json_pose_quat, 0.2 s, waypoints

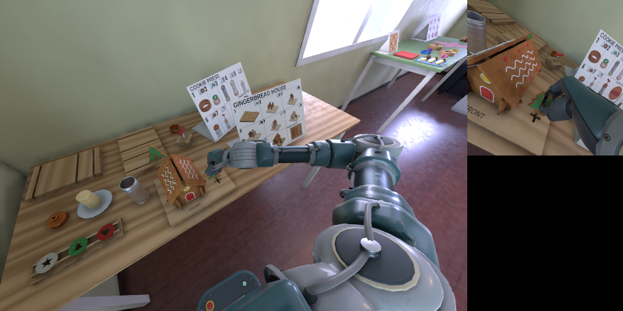R 481 -128 90, 7 17 -98, 98 18 10, 1, tips 15 41 124, 19 57 126, 3 56 126, -10 40 66, -21 39 59. Base. Head -26 49. Camera 123 -39 599, 59 -29 -75, -44 -90 0
{"arm": {"position": [0.481, -0.128, 0.090], "rotation": [0.027, -0.634, -0.768, -0.089], "gripper": 0.001, "thumb": [0.015, 0.041, 0.124], "index": [0.019, 0.057, 0.126], "middle": [0.003, 0.056, 0.126], "ring": [-0.010, 0.040, 0.066], "little": [-0.021, 0.039, 0.059]}, "base": [0.000, 0.000, 0.000], "head": [-0.458, 0.850]}

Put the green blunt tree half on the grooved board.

{"arm": {"position": [0.473, -0.129, 0.084], "rotation": [0.024, -0.633, -0.768, -0.095], "gripper": 0.000, "thumb": [0.016, 0.059, 0.117], "index": [0.019, 0.047, 0.122], "middle": [0.004, 0.050, 0.123], "ring": [-0.010, 0.041, 0.066]}}
